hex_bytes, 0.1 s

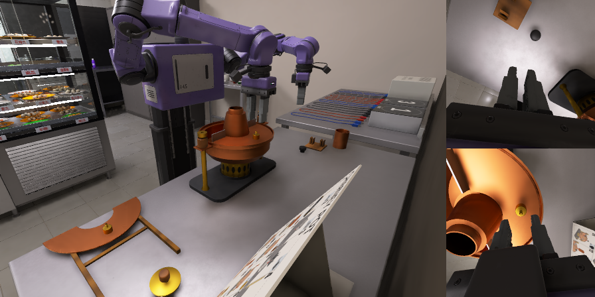R 103 210 697, 0 100 0, 73 0 -69, 32. L 334 233 997, 1 100 0, -38 0 -93, 14. Base. Camera 455, -1 41 91, 100 2 0

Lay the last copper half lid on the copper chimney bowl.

7F17FF7AD800800800A85800800800800800800D8B800800800
